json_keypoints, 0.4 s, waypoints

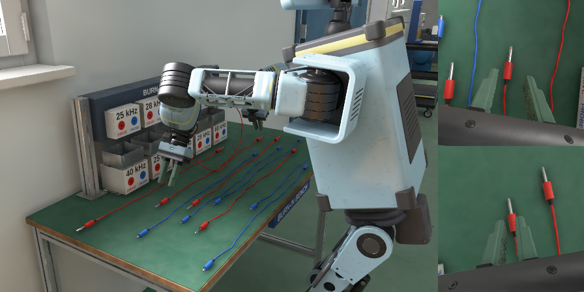R 509 -442 71, 2 -51 -86, -100 -4 0, 13. L 510 233 72, 3 50 -87, 100 -6 0, 34. Base. Camera -240 1129 624, 49 -80 -35, -85 -52 0
{"right": {"points": [506.8, -381.5, 174.8, 525.8, -441.5, 71.2, 492.5, -442.9, 71.3]}, "left": {"points": [506.6, 173.7, 176.0, 537.2, 231.5, 71.8, 483.0, 234.9, 71.9]}, "base": [0.0, 0.0, 0.000]}

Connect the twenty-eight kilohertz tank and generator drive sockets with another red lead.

{"right": {"points": [512.5, -381.4, 155.5, 539.1, -441.8, 51.8, 485.6, -442.0, 52.0]}, "left": {"points": [511.0, 177.9, 156.4, 538.1, 237.5, 52.2, 483.8, 238.0, 52.6]}}
